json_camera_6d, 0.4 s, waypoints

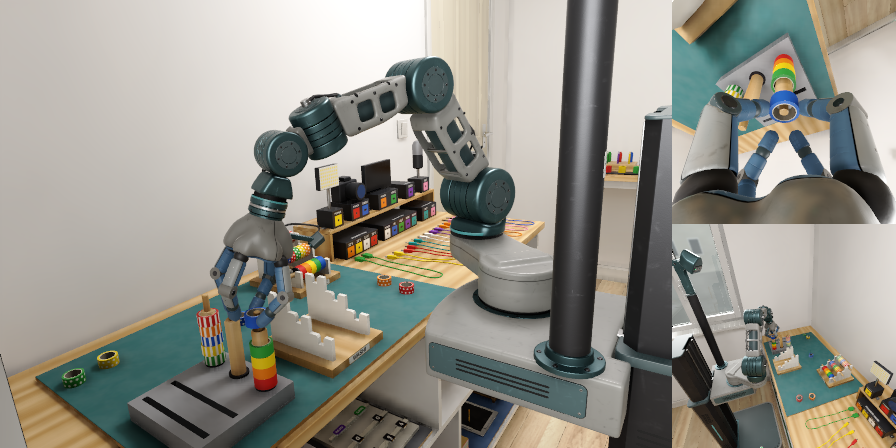R -151 140 758, -25 96 12, -36 3 -93, 41, tips 0 -36 157, 37 0 157, 0 24 154, -24 0 153. Base. Camera 1294, -7 -96 -26
{"arm": {"position": [-0.151, 0.140, 0.758], "rotation": [0.900, 0.273, -0.339, -0.359, 0.027, -0.933], "gripper": 0.041, "thumb": [0.000, -0.036, 0.157], "index": [0.037, 0.000, 0.157], "middle": [0.000, 0.024, 0.154], "ring": [-0.024, 0.000, 0.153]}, "base": [0.000, 0.000, 0.000]}

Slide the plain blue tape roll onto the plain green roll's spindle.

{"arm": {"position": [-0.148, 0.172, 0.767], "rotation": [0.897, 0.275, -0.346, -0.367, 0.027, -0.930], "gripper": 0.026, "thumb": [0.000, -0.030, 0.154], "index": [0.027, 0.000, 0.153], "middle": [0.000, 0.023, 0.154], "ring": [-0.024, 0.000, 0.153]}, "base": [0.000, 0.000, 0.000]}
